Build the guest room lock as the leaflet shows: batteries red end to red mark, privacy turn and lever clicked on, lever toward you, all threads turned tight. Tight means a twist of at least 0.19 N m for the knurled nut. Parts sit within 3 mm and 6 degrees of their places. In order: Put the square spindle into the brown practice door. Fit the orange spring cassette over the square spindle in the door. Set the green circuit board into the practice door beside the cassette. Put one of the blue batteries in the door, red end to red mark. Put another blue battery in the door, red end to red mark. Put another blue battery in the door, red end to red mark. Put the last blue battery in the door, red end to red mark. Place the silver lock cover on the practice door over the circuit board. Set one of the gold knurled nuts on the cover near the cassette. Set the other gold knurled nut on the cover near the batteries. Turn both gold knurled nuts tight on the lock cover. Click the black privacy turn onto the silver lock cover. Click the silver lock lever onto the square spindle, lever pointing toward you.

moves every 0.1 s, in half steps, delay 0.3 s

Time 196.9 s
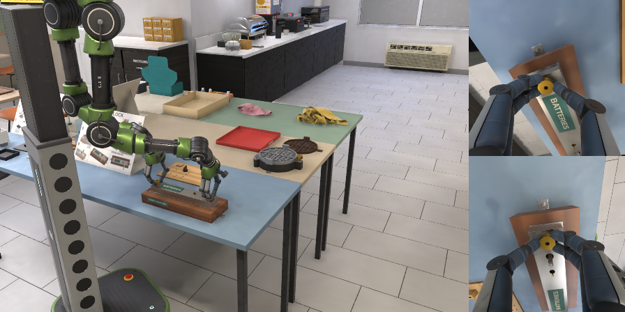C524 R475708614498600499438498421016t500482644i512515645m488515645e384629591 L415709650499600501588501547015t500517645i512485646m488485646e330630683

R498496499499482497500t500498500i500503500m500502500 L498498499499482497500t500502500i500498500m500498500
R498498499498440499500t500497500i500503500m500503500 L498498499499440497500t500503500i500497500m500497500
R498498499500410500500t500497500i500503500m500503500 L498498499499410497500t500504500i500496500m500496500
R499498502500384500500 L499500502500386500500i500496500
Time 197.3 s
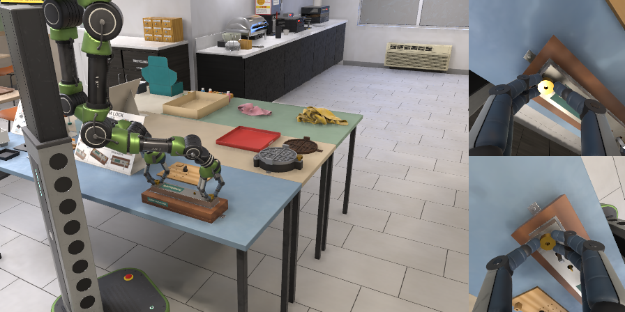C524 R476708614500600500413500450018t500481645i512515646m488516646e379628589 L415708650499600501600500510017t500518645i512484646m488484646e324629686

R499498502502366501500i500502500 L499500502500368500500t500503500
R501498503503354499500 L500498500500356500500t500501500i500498500m500498500
R499498502502352501500i500502500m500502500 L498498499503350499500t500501500i500498500m500498500
R497498501502350501500i500503500m500503500 L497498501502350501500
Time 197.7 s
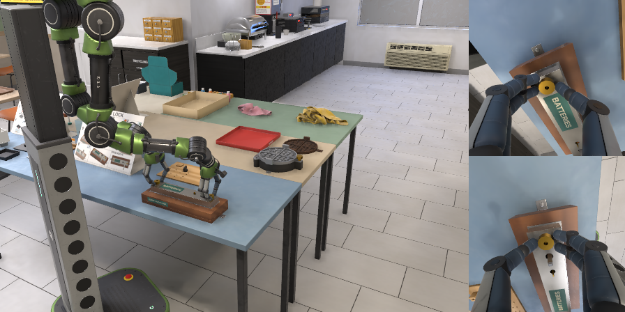C524 R475708614500600498451499413024t500477645i512518646m488519646e383629591 L415709650500600500580500559025t500522645i512480646m488480646e328630684

R497498501501358503500t500502501i500498501m500498501 L497498501502358501500t500497501i500503501m500503501
R496498500501400503500t500503501 L497498501501400503500t500496501
Rt500503501 Lt500496500
Rt500505500i500496500m500496500 Lt500495500i500505500m500505500
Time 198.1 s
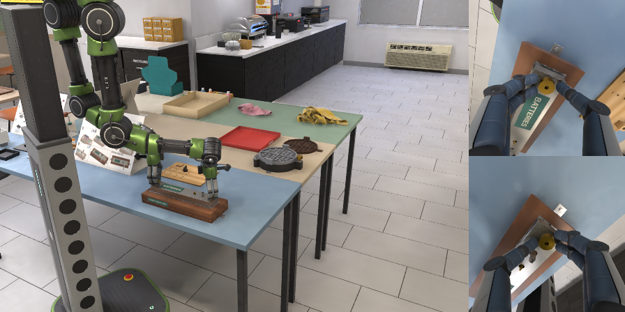C524 R475708614501600499525499403026t500477645i512520646m488520646e396630592 L415709650501600500517500599028t500523645i512478646m488478646e340629676

Rt500503499i500498499m500498499 Lt500495499i500503499m500503499
Rt500506498i500496499m500496499 Lt500491497i500507498m500506498
R498498499t500510496i500493498m500493498 Lt500488495i500509497m500509497
Rt500512495i500491497m500491497 L498498499t500488495i500509497m500509497
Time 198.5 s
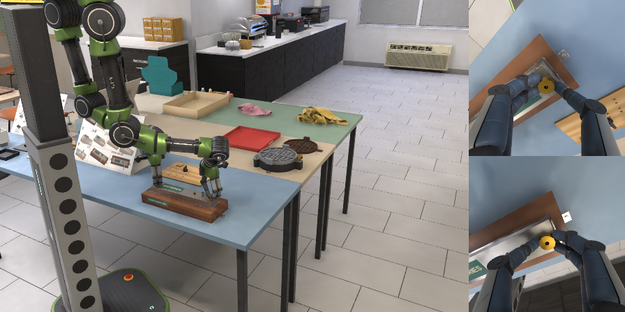C524 R475708615500600500563500423019t500481646i512517646m488517647e403630593 L415708650500600500473500596019t500519646i512482647m488483647e347628673

Lt500491497i500507498m500506498
Rt500512496i500491497m500492497
hold
R500498500500526500500 L498498499500526500500i500506498
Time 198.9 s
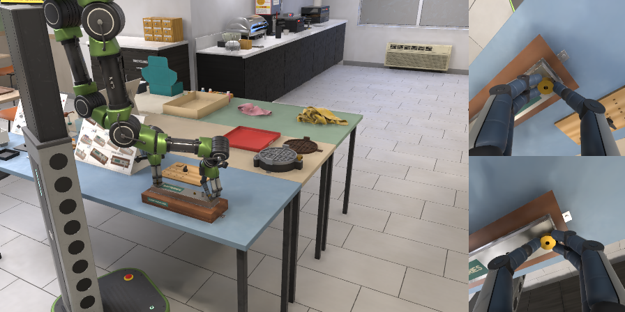C524 R475708615500600500563500423015t500483645i512515646m488515646e403630593 L415709650500600500474500596015t500517645i512484646m488485646e347628673

R500498500500572500500i500492497 L498498499500574500500
R500498500500616500500 L498498499500616500500
R501498498501640498500 L498498499501640498500t500490496i500507498m500506498
R501498498501648498500 L498498499501648498500t500488496m500507498
R499498497501650498500 L498498499501650498500t500487495i500508497m500508497
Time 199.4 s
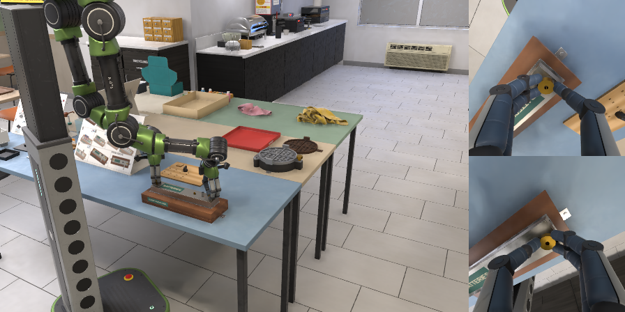C524 R475708615500600499544500410015t500483645i512514646m488515646e401630593 L415709650500600500497500600015t500517645i512484646m488485646e345629674

R499498497501644498500 L498498499501642498500
R499498497502628496500 L498498499501628498500
R499498497500614496500t500511496i500493498 L498498499501616498500t500488495
R499496497500584496500t500505498i500497499m500497499 L498498499499586497500t500494498i500504499m500504499
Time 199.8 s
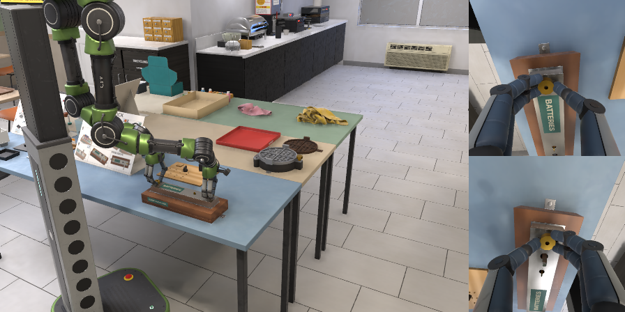C524 R475708615499600499471499404015t500483645i512514646m488515646e388629592 L415709650499600500566501575015t500517645i512485646m488485646e333630681

R501496498500548496500t500499500i500501500m500501500 Lt500501500i500499500m500499500
R499498497501498498500t500498500i500502500m500502500 L498498499499498497500t500502500i500498500m500498500
R498498499500452500500t500497500i500503500m500503500 L498498499501450498500t500503500i500497500m500497500
R498498499500418500500t500496500i500504500m500503500 L498498499500418500500t500503500i500496500m500496500
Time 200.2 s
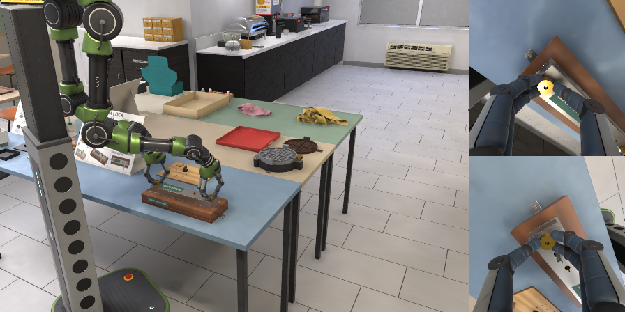C524 R475708614499600500417499445015t500482645i512514646m488515646e380628589 L415709650499600501599501516015t500517645i512485646m488485646e325630685

R499500502500392500500t500496500i500506500m500506500 L499498502500392500500t500505500i500494500m500494500
R499500502501372498500t500496500 L499500502500372500500t500505500
R499498502501358498500i500504500 L499498502501358498500t500504500
R499498502503352499500t500499500 L498498499501352498500t500501500m500498500
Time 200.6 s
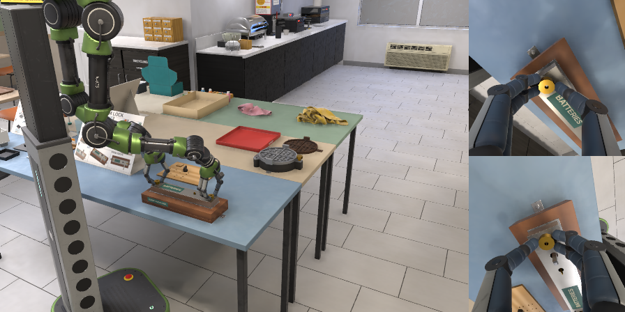C524 R475708614499600499432499427023t500478645i512518646m488518646e381628590 L415708649499600500592500539023t500521645i512481646m488482646e326630685

R497498501502350501500 L497498501503350499500
R497498501501350503500t500501500i500500501m500500501 L497498501502352501500t500499500i500501500m500501500
R497496501501384503500t500504500i500496500m500496500 L497498501501386503500t500495500i500505500m500504500
R497496501 L497498501501434503500
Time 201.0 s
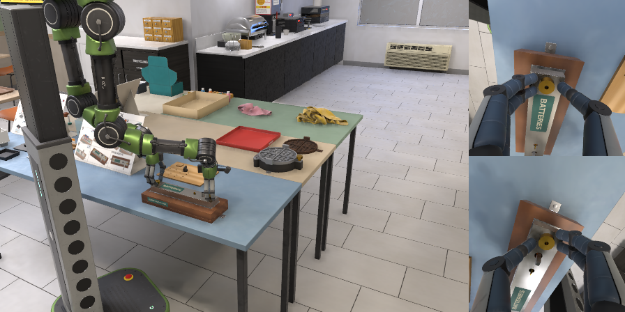C524 R475708614501600499496499400030t500475645i512522646m488523646e391630592 L415708650501600499544501590031t500525645i512477646m488478646e336630679

Rt500504500i500495500m500495500 Lt500495500i500505500m500504500
Rt500504500i500496500m500495500 L495498502501496503500t500495500i500505500m500504500
R496498500497522501500t500504500i500496500 L496498500500524500500t500499500i500501500m500500501
R498498499497556501500t500501500i500499500m500499500 L498500499500556500500t500495498i500504499m500503499
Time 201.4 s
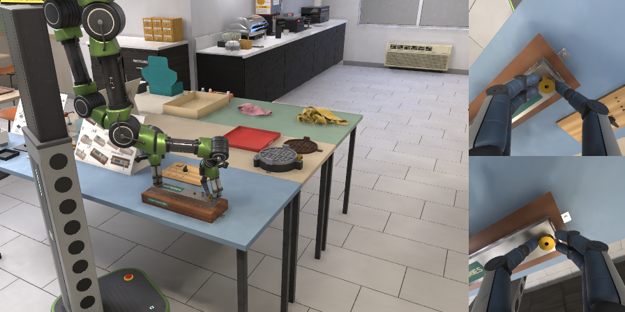C524 R475708614501600501563500422025t500478645i512520646m488520646e402630593 L415708650501600500474500597023t500521645i512481646m488480646e346629673

R500500500500584500500t500504499i500498499m500497499 L498500499500582500500t500492497i500507498m500505498
R500498500500594500500t500507497i500496498m500495498 L497500501500594500500t500494497i500505498m500504498
R498498499501574498500t500503499i500498499m500498499 L500498500500576500500t500497499i500502499m500501499
Rt500499500i500501500m500501500 Lt500502500i500497500m500497500
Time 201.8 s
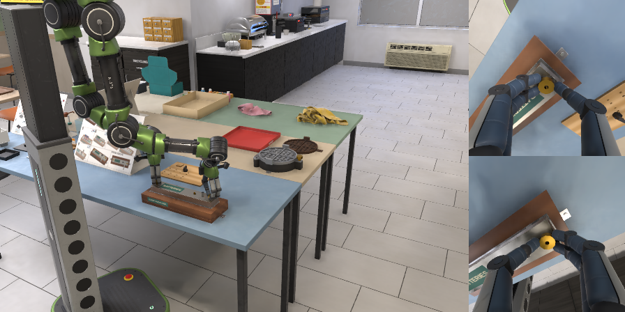C524 R475708614500600499548499413019t500480646i512516646m488517647e401630593 L415708650500600500491500600018t500518645i512483646m488483646e345629674

R498498499501492498500t500497501i500503501m500503501 L498498499501492498500t500506501i500493501m500494501
R498498499500448500500t500496501i500504501m500505501 L498498499501448498500t500507501i500493501m500494501
R498498499500418500500t500496500i500505500m500506500 L498498499501418498500m500495501
R497498501500406500500t500502500i500499500m500499500 L497500501500406500500t500499500i500502500m500501500
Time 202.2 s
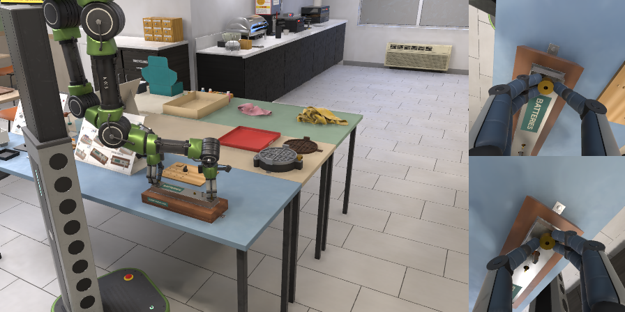C524 R475708614500600500512500401019t500480645i512516646m488516646e394630592 L415708650500600500530500595019t500519645i512483646m488482646e339630677

R497498501500426500500t500504499 L497498501500424500500t500495500i500506500m500505500
R497498501499458502500t500501500i500500501m500499500 Lt500495500m500505500
R496498500t500502499i500499500m500499500 Lt500495500i500505500m500505500
Rt500507498i500497499m500497499 Lt500499500i500501500m500501500
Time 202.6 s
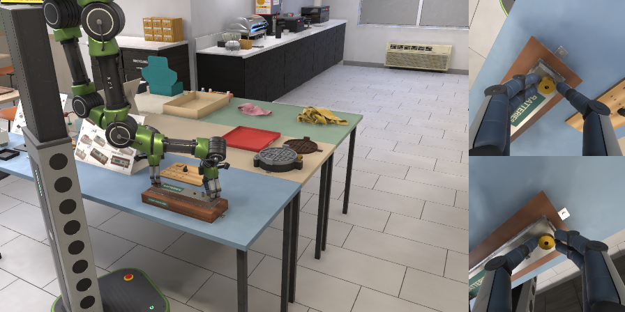C524 R475708614501600500554499416024t500478646i512519646m488520646e400630593 L415708650501600500485500599027t500523645i512479647m488478647e344629674

Rt500512496i500493497m500493497 Lt500495498i500504498m500503499
Rt500513495i500491497m500491497 Lt500492497i500507497m500505498
Lm500506498
Rt500512496i500492498 Lt500491497i500508498m500507498
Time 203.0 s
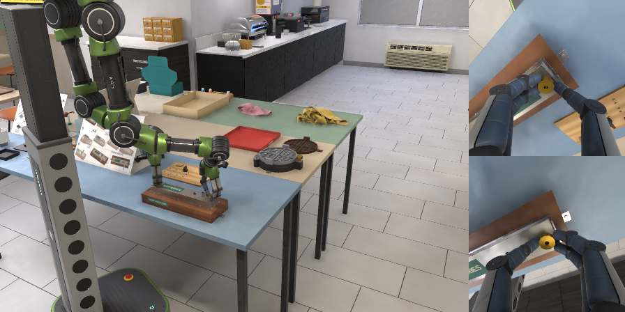C524 R475708614500600499564500423020t500480645i512517646m488517646e403630593 L415708650501600501473500596020t500519646i512483647m488482647e347628673

Rm500493498 Lt500492497
hold
R500498500501506498500t500516494i500489496m500490497 L498498499500506500500t500489496i500510497m500509497
R500498500501518498500t500524488i500483492m500483493 L498498499500520500500t500482492i500514494m500514494
R500498500500534500500i500482492 L498498499499534502500i500515494
R500498500500542500500t500525488m500482493 L498498499500542500500t500481492m500514495
R501496498500546500500 L498498499500546500500
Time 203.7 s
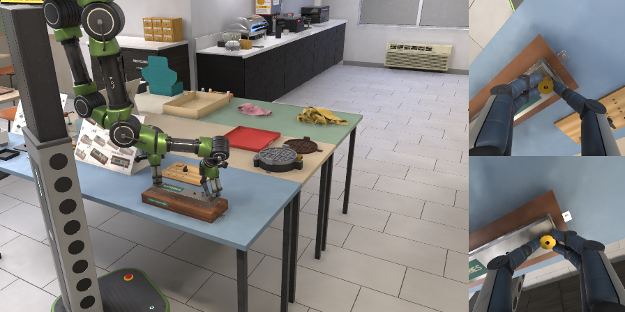C524 R475708615500600499563500423016t500482645i512516646m488515646e403630593 L415708650500600501474500597017t500518645i512485647m488484646e347628673

R499496497501548498500t500524489 L498498499500546500500t500480491i500516493m500515494
R499496497501548498500m500482492 L498498499500548500500t500478490i500518493m500517493
R498498499501548498500 L498498499500548500500t500476488i500519491m500519492
R498498499501548498500 L498498499499548497500
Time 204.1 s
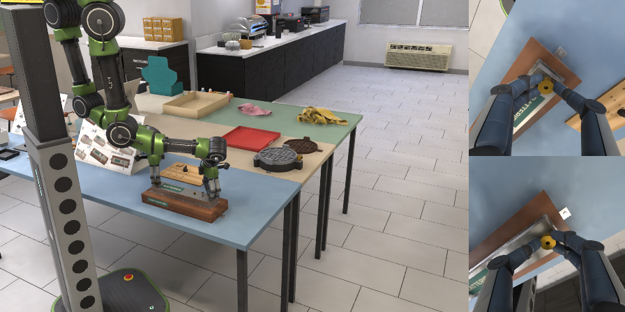C524 R475708615500600499549500413015t500483644i512515645m488515646e400630593 L415708650500600500492500600015t500517644i512485646m488484646e344629674

R499496497500548500500 L498498499499546497500
R499496497500544500500 L497496501501542498500
R498496499500534500500 L498496499500534500500
R498496499501526498500 L498498499500526500500
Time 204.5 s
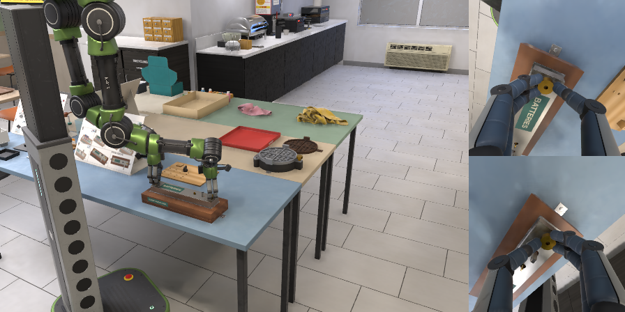C524 R475708615500600500523500403014t500484644i512514645m488515646e395630592 L415709650499600500520500598015t500517644i512485646m488485646e340629676

R498496499501520498500 L498498499500520500500
R499496497501518498500 L497496501501516498500
R499496497500516500500 L496496500501516498500
R498496499500516500500 L496498500500516500500i500521491m500517493
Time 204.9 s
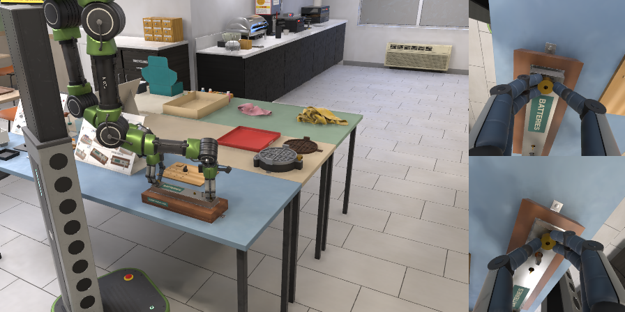C524 R475708615500600500498500400014t500484644i512514645m488515646e392630592 L415709650500600500543500590015t500517644i512484646m488485646e337630678

R498496499500516500500 L496498500500516500500
R498496499501516498500 L495498502500516500500
R496496498501516498500 L495498502500516500500
R496496498499516497500 L495498502500516500500
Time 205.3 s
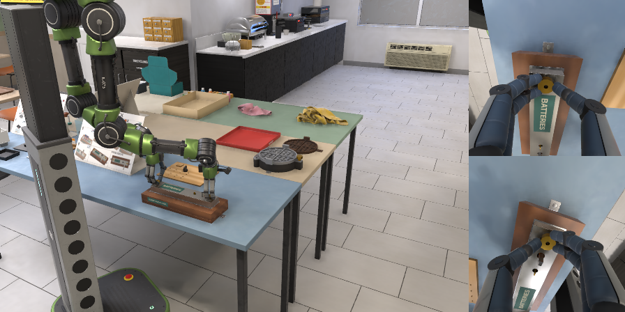C524 R475708615500600500489500401014t500484644i512513645m488515646e390630592 L415708650500600500551500586014t500516644i512484646m488486646e335630679

R498496499498516499500 L495498502500516500500
R498496499500518500500 L495496502500518500500
R498496499500528500500 L495498502501528498500t500478489i500522490m500515493
R498496499501538498500 L495498502501536498500
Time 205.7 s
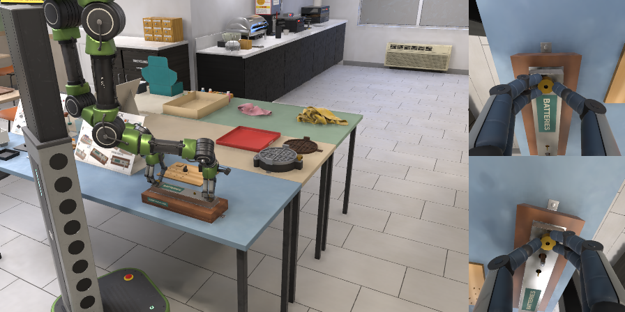C524 R475708615500600500480500402014t500484644i512513645m488515646e388629592 L415708650500600500559500581014t500516644i512484646m488487646e334630680

R498496499501544498500t500523489i500485494m500481492 L495498502501544498500
R496496498501544498500 L495496502500544500500
R496496498500536500500 L495496502500536500500
R498496499500526500500 L495496502500526500500
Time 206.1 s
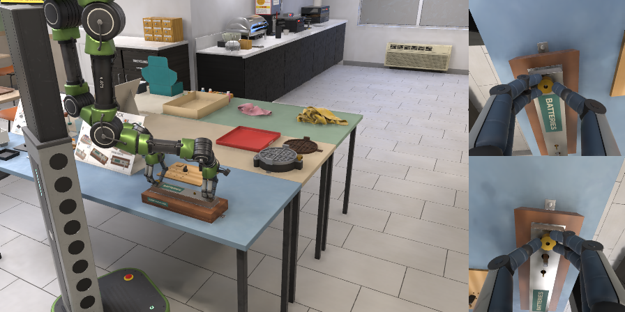C524 R476708615500600500468500405013t500484644i512513645m488515646e386629592 L415708650500600500569500573013t500516644i512484646m488487645e332630682

R498498499500518500500 L495498502500518500500
R496496498498516499500 L495498502500516500500
R496496500499516497500 L495498502500516500500
R496496500501516498500 L495496502500518500500
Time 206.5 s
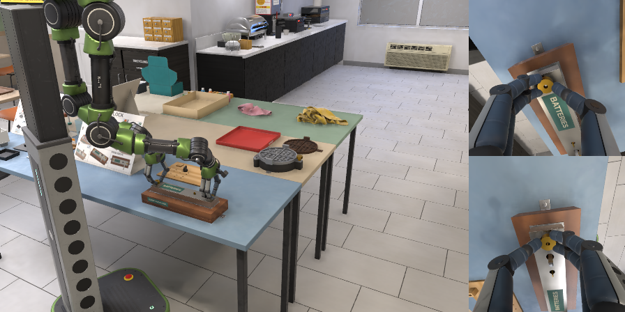C524 R476708614500600500446500416013t500484644i512513645m488516646e383629591 L415708650500600500584500554013t500516644i512484646m488487645e329630683

R496498500500516500500 L495496502501518498500
R497498501500498500500 L497498501500498500500
hold
hold
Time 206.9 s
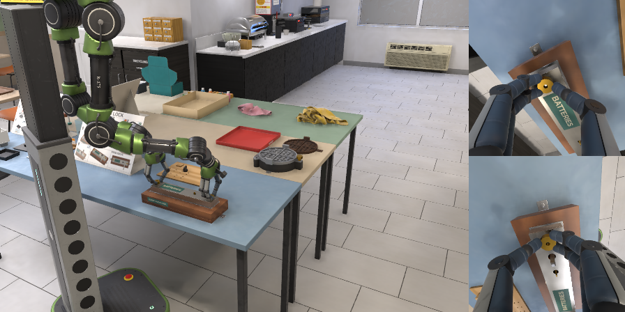C524 R476708614500600500439500421013t500484644i512512645m488516646e382629591 L415708649500600499588500547013t500516644i512484646m488488645e328630684

Ri500486494m500480491
hold
R496498500500504500500 L497498501500504500500
R496496500500516500500 L496498500501516498500
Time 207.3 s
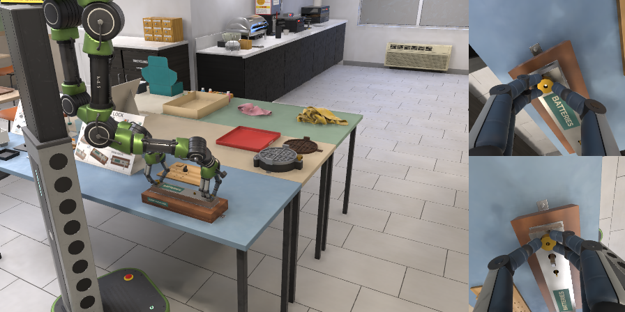C524 R476708614500600500439500421013t500484644i512513645m488516646e382629591 L415708649500600499588501547013t500516643i512484646m488488645e328630684

R496496500500530500500 L496498500501530498500t500479491i500523490
R496496500500540500500 L495496502501540498500
R496496500500542500500 L495496502501542498500
R496496500501530498500 L494496503501532498500
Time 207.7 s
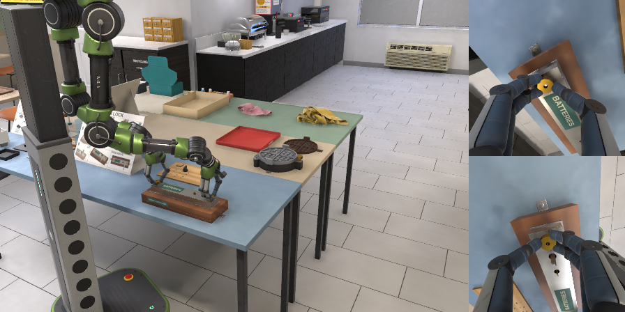C524 R476708614500600500436500424013t500484644i512513645m488516646e382629590 L415708649500600500590500543013t500516643i512484646m488488645e328630684

hold
hold
R495496502500504500500
hold
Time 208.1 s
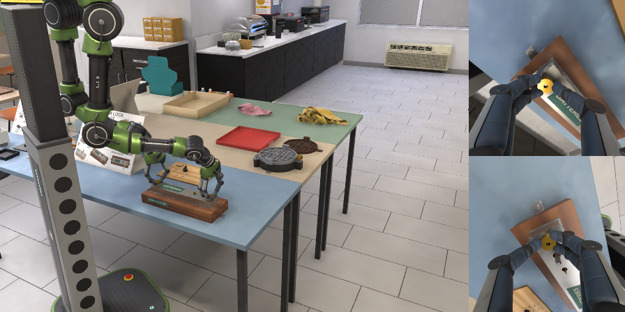C524 R476708614500600500422500437013t500484644i512512645m488516646e380628589 L415708649500600500597500525013t500516644i512484646m488488645e325630685

hold
L497498501500500500500
hold
hold
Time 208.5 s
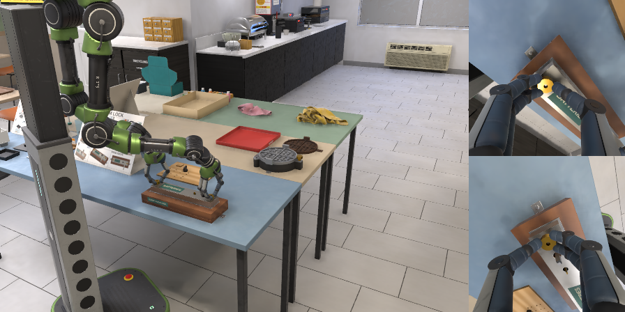C524 R476708614500600500421500439013t500484644i512512645m488516646e380628589 L415708649500600500597500523013t500516644i512484646m488488645e325630686

hold
hold
L497498501500500500500
hold
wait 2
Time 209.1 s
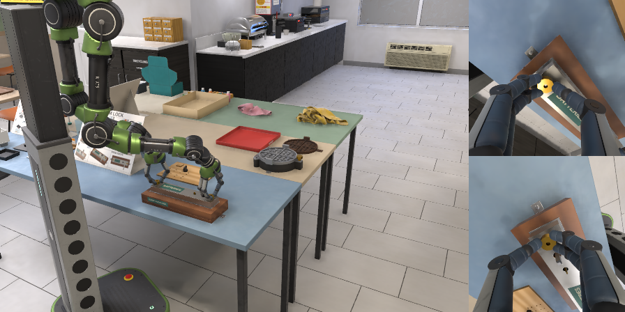C524 R476708614500600500421500439013t500484644i512512645m488516646e380628589 L415708649500600500597500524013t500516644i512484646m488488645e325630685

Rt500515494i500491496m500486494 Lt500486494i500516493m500509496
Rt500504499i500498499m500496499 Lt500497499i500504499m500502499
Rt500499500i500501500m500501500 Lt500501500i500499500m500499500
Rt500498500i500502500m500502500 Lt500502500i500498500m500498500
Rt500497500i500503500m500503500 Lt500503500i500497500m500497500
Rt500496500i500506500m500504500 Lt500505500i500495500m500493500
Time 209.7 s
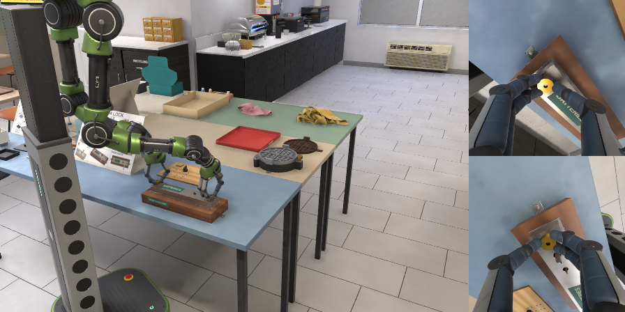C524 R476708614500600500421500439015t500483644i512513645m488517646e380628589 L415708649500600500597500524015t500517644i512483647m488487645e325630685

Rt500494500i500508500m500504500 Lt500506501i500495500m500492501
Ri500508500m500504500 L497500501t500504501m500491501
R498498499t500498501i500505501 Li500499500m500495501
Ri500502501
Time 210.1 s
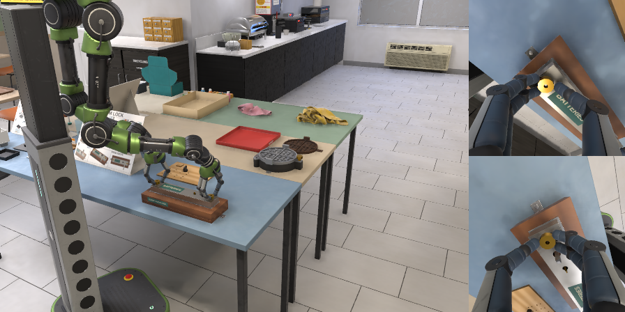C524 R475708615500600500420500440023t500479645i512518646m488520646e380628589 L415708649500600500597500524023t500521644i512479647m488483645e325630685

R498496499i500500501 L498496499
R498486499 L497486501500502500500
R498474495 L497474505500500500500
R498460481 L500460513500490500500
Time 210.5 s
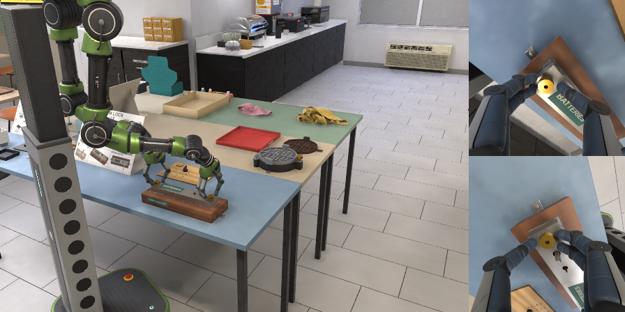C524 R475708615500600500420500440031t500476645i512524646m488523646e380628589 L415708649500600500597500524030t500524645i512477647m488476646e325630685

R496450460 L505454525500472500500
R496448426 L512460538500440500500
R495452392 L516474547500412500500
R496460368500502500500 L521484551502392501500
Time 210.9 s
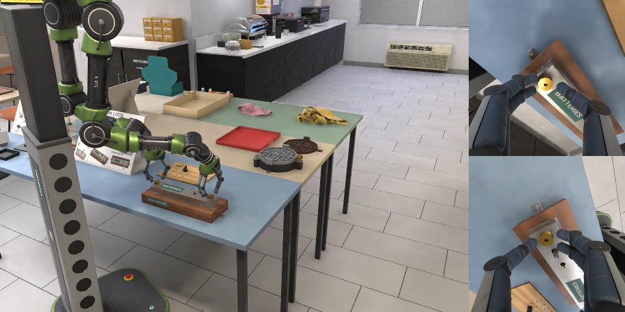C524 R475704614500600500420500440030t500476646i512524647m488523646e378628589 L415705650500600500597500525030t500524645i512477647m488476647e324629686

R496464356 L521492551502384501500
R495468349498502499500 L520494549503380499500
R496470347 L516496547503380499500
R496472347497502501500 L516498544502380501500
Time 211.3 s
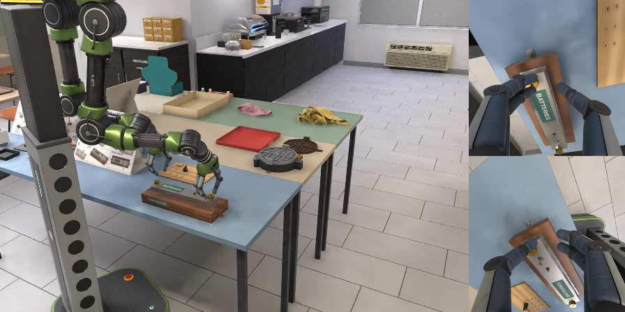C524 R475696598500600501420501440030t500476646i512523647m488523646e376627594 L417700658500600499577501563030t500524645i512477647m488476647e327630684

R493474348 L514498543502380501500
R494474346497502501500 L514500543497380496500
R494476346497502501500 L512500542492382489500t500496500i500505500m500505500
R494476346 L510500541487386477500
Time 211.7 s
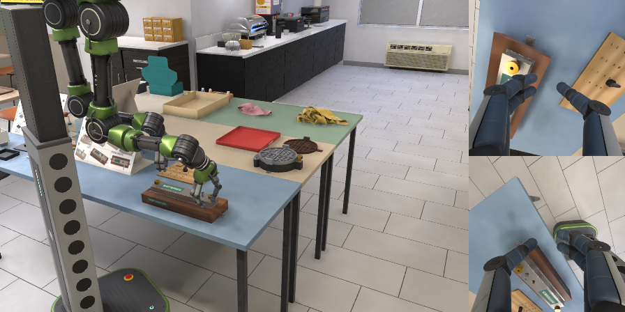C524 R474691569501600501419501441030t500476646i512523647m488523646e383628600 L421699666501600499509501600030t500524645i512477647m488476647e338630679

R492476345499502502500 L508500540482388470500t500496500i500505500m500505500
R492476345499502502500 L507502539481388468500t500497499i500503499m500503499
R492476345499504502500 L506502537478386473500t500500501i500501500m500501500
R493478348 L508502533477386479500t500495499i500505499m500504499
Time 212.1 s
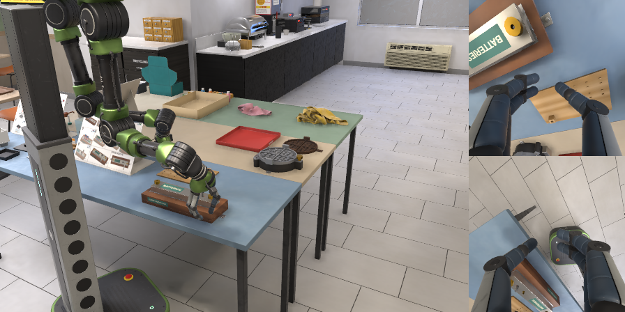C524 R474687546501600500419501442030t500476646i512523647m488523646e395630594 L424699673508600497450506586025t500522645i512480647m488479647e345629678

R493478348 L508502533475384487500t500488496i500510497m500509497
R493478352 L509502531478384495500t500499500i500499500m500500501
R495480362498502499500 L509502531478382504500i500497501m500498501
R495482383 L510502532477384513500
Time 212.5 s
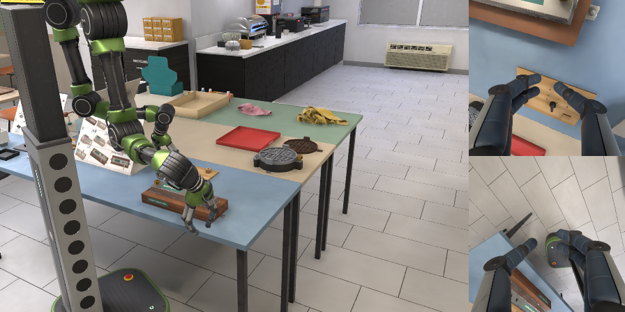C524 R473683517500600501418501443030t500476646i512523647m488523646e407628579 L426700679528596498408528527017t500518645i512484646m488483646e341629681

R494486407 L511504535477384522500
R495488436 L513504536478388534500
R496492460 L514504539478390538500
R497494480 L516504540482390531500
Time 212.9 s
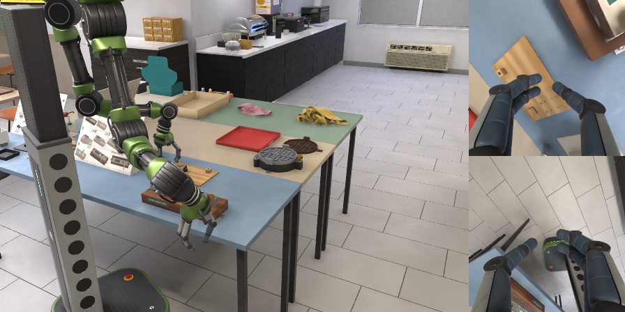C524 R473681494501600501417501444030t500476646i512523647m488523646e415623561 L428700685525597504412524458017t500518645i512483647m488483646e343629682

L515506541487386520500
L513506540493384510500
L510506541495382504500
L508508540500380500500
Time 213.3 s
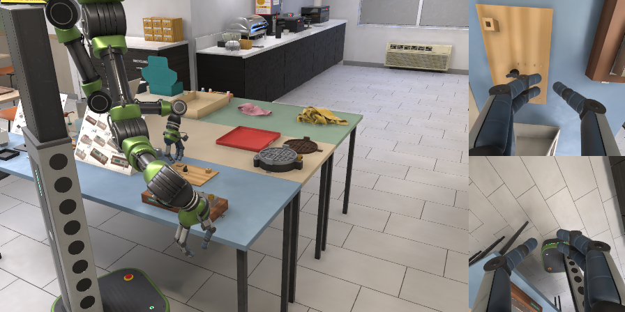C524 R472679487501600500417501444030t500476646i512523647m488523646e418619553 L430701691503600502455503411018t500518645i512483647m488483646e354627686

L510510541500380500500
L514512543501380498500
L515512546501382498500
L515516549504384497500
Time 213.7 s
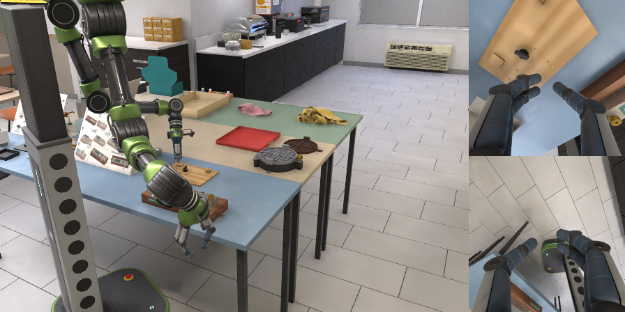C524 R472679487501600500417500444030t500476646i512523647m488523646e418619553 L432703697499600500514500401018t500518645i512483647m488483646e351628688

L515518550504392497500
L514522548504406497500
L513524540502428496500
L508524529502456496500
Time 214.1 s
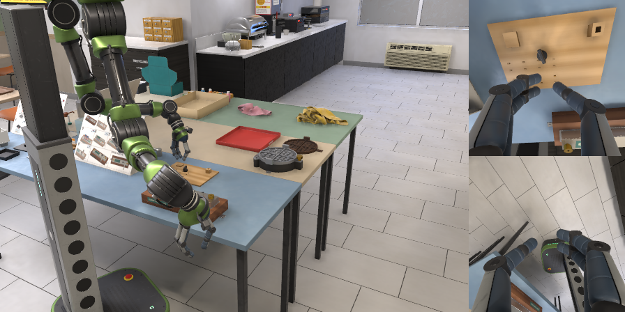C524 R472679487501600500417500444030t500476646i512523647m488523646e418619553 L436705706498600499580501441018t500518645i512483647m488483646e345629686

L504520518
L500514509
L499508506502500501500
hold
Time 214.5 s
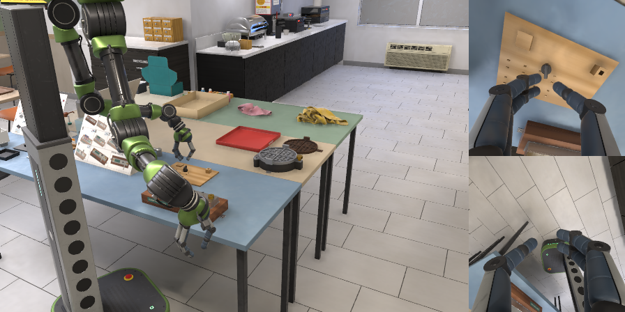C524 R472679487501600500417500444030t500476646i512523647m488523646e418619553 L438710712500600499597500477018t500518645i512483647m488483646e344629686

hold
hold
hold
hold
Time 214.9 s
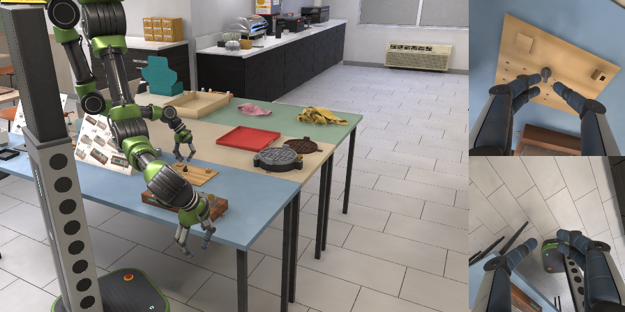C524 R472679487501600500417500444030t500476646i512523647m488523646e418619553 L438711713499600500597501478018t500518645i512483647m488483646e345629687

L497504501
L496512500
L495526502501502498500
L495538502501504498500
L496542500
L496538500
L496530500
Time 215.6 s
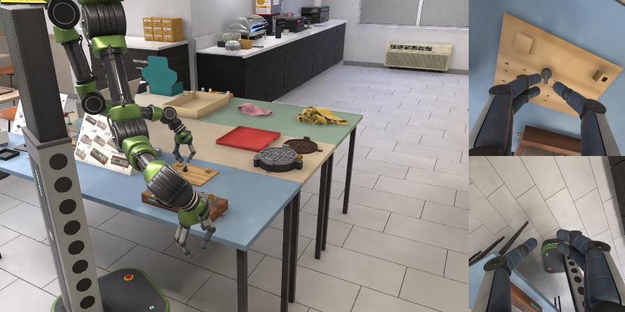C524 R472679487501600500417500444030t500476646i512523647m488523646e418619553 L438713713500600500597500477018t500518645i512483647m488483646e345629687

L497522501
hold
hold
hold
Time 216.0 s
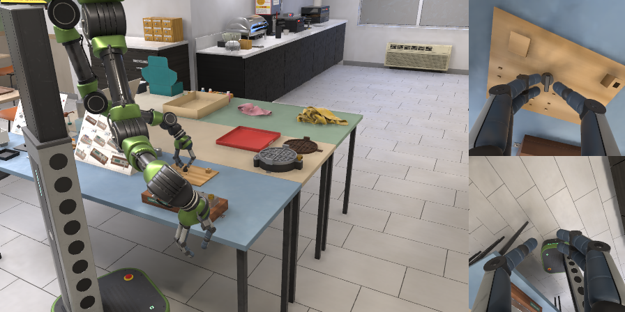C524 R472679487501600500417500444030t500476646i512523647m488523646e418619553 L438720713500600500597500476018t500518645i512483647m488483646e348628688

Lt500496500i500504500m500504500
Li500505500m500505500
L498500499t500495500i500505500
Lt500495500i500505500m500505500
Lt500495500i500505500m500505500
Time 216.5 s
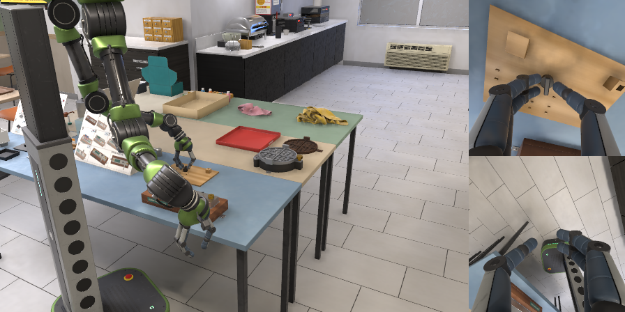C524 R472679487501600500417500444030t500476646i512523647m488523646e418619553 L438721713500600500597500476018t500518645i512483647m488483646e348628688

Lt500495500i500505500m500505500
Lt500499500i500501500m500501500
Lt500494497i500505497m500504498
Lt500488494i500510495m500509496
